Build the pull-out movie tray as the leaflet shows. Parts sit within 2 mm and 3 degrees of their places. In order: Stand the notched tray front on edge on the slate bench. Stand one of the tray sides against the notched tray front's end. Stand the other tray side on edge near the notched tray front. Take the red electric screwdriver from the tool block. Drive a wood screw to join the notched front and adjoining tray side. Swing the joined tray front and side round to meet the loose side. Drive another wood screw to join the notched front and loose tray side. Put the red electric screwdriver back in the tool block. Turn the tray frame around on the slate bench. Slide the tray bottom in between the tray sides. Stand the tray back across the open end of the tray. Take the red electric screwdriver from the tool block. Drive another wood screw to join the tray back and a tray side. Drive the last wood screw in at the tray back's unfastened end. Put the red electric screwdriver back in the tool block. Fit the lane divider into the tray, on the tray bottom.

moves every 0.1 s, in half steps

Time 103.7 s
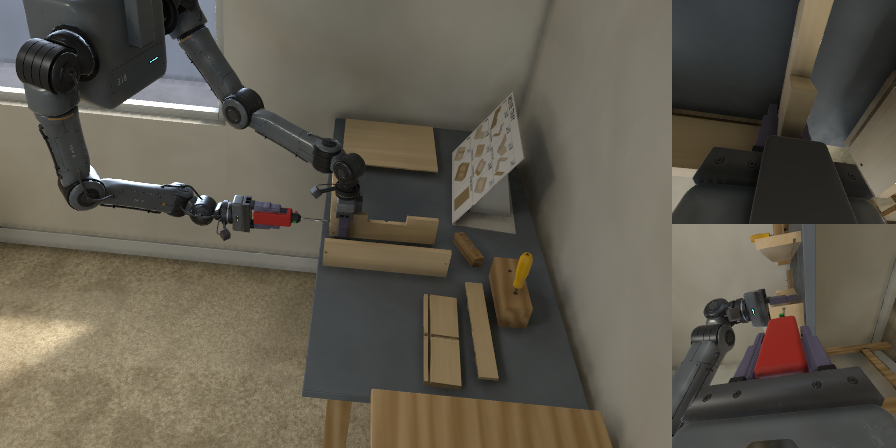C537 R483783627600499495501600496046e359744594 L528792625500600499495499400019e452723671

R526494495
R528496496
hold
hold
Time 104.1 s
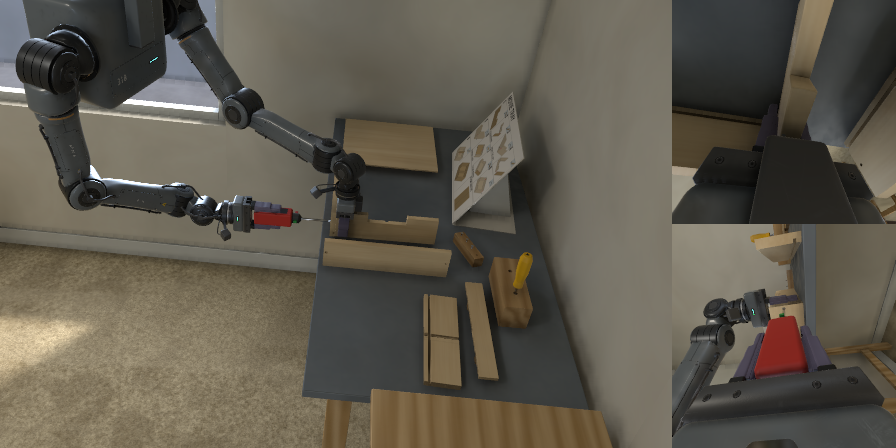C537 R483783627600499495501600495046e360744594 L528792625500600499495499400019e452722671

R526494495
hold
R528494496
hold
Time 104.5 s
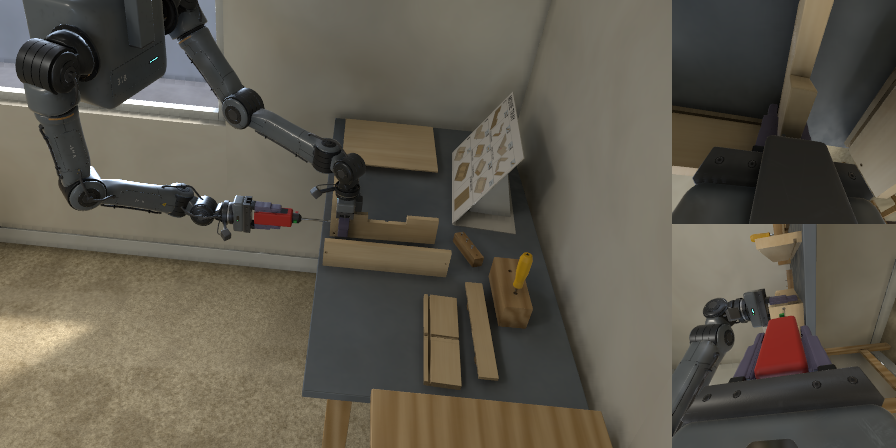C537 R483783627600499495501600495046e360744594 L528792625500600499495499400019e452722671

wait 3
R528494496
R529494495
R531494496
hold
